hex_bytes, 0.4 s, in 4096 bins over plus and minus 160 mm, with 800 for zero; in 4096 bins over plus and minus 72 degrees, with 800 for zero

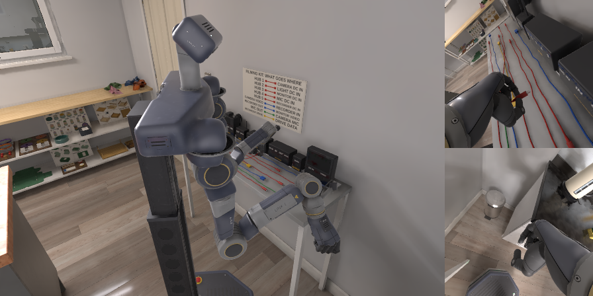R 301 724 577, -5 98 21, 50 20 -84, 6, tips 18 32 106, 18 62 108, 6 44 75, -10 40 66, -21 39 60. L 165 770 1238, 11 99 -1, 64 -8 -77, 0, tips 18 -39 105, 19 -58 108, 6 -45 62, -10 -43 56, -22 -41 51. Base. Camera 835, -2 49 87, 100 5 0

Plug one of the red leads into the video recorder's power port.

800800800800800800EFB800800800800800800800800800800800800800800800A7E83E9307FE8437F5FFF800800800800800800800800800800800800800800800800800800
